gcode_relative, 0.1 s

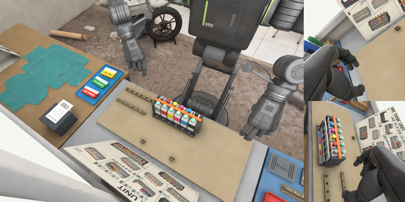R 382 -209 229, 1 0 -100, 58 82 1, 40, tips 15 9 124, 15 84 126, 6 44 74, -10 40 66, -21 39 60. L 421 256 204, 0 0 -100, -100 1 0, 40, tips 15 -19 124, 24 -74 125, 6 -74 125, -10 -41 66, -22 -39 59. Base. Camera 787 156 772, -44 -35 -83, -53 84 -8

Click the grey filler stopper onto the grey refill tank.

M2
